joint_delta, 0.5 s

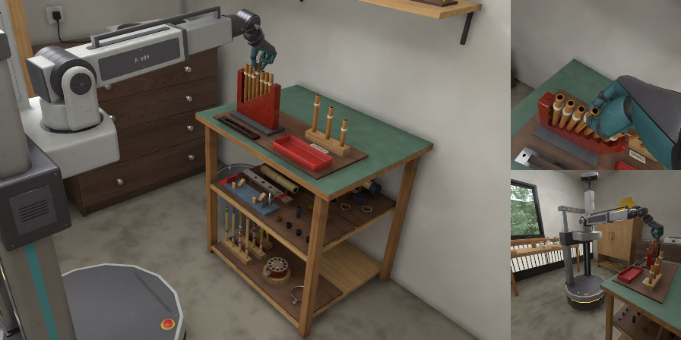R joints -2 94 165 10 -56 6, 805 85 248, 1 23 -97, 100 -4 0, 8, tips 15 35 122, 23 59 122, 6 57 122, -8 29 68, -17 28 71. Torso joints 640. Base. Camera -367 -1175 828, 58 63 -52, 75 -67 4

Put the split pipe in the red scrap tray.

R500527502498473505492t500508497i499496499m500497499r499500500l503501500 B500500500
